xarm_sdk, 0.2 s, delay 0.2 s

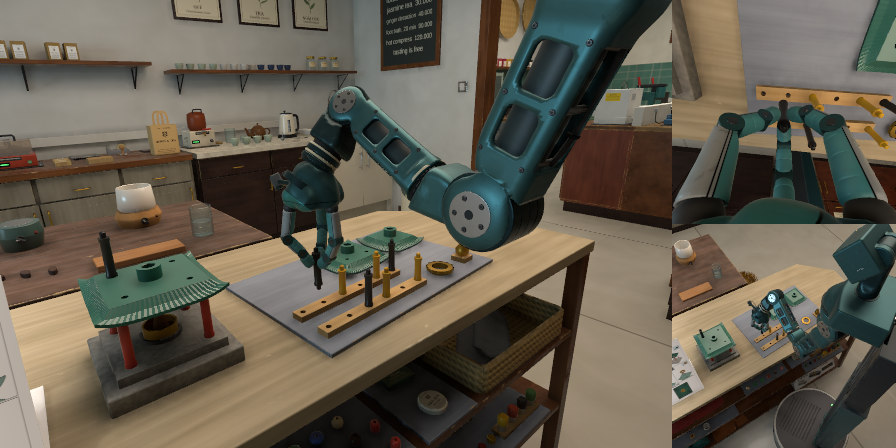R 453 -123 105, 0 0 -100, -76 -65 0, 9, tips 0 -14 152, 11 6 153, -10 6 152. Base. Camera 164 429 360, 40 -87 -30, -91 -40 -4
arm.set_servo_cartesian([452.6, -122.7, 104.9, 179.9, -0.3, -49.1])
arm.set_gripper_position(50)
arm.move_thumb(0.0, -13.6, 152.1)
arm.move_index(11.1, 6.4, 152.8)
arm.move_middle(-10.1, 5.8, 152.3)
base.move(0.0, 0.0, 0.0)

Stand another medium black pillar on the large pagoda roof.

arm.set_servo_cartesian([488.0, -61.8, 168.2, 180.0, 0.2, -46.5])
arm.set_gripper_position(0)
arm.move_thumb(0.0, -4.2, 147.6)
arm.move_index(-3.3, -1.2, 144.4)
arm.move_middle(3.2, -1.8, 144.0)
base.move(-0.2, 0.0, 0.0)
